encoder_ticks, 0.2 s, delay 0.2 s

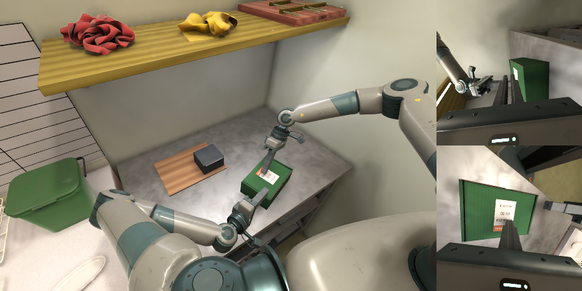R joints 94 25 -118 91 -59 56 11, 564 -48 107, -28 32 -91, -59 69 42, 0. L joints 60 40 -122 135 130 58 -170, 442 -6 129, 64 -75 -19, -13 15 -98, 8. Torso joints 842. Base. Camera 50 233 809, 71 -10 -70, -15 -99 -1
3120,2328,706,3088,1374,2686,2171,0,2733,2503,659,3584,3525,2712,114,8,842,0,0,2048

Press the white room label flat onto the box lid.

3114,2347,687,3117,1360,2661,2174,1,2739,2567,640,3624,3489,2691,121,9,844,0,0,2048
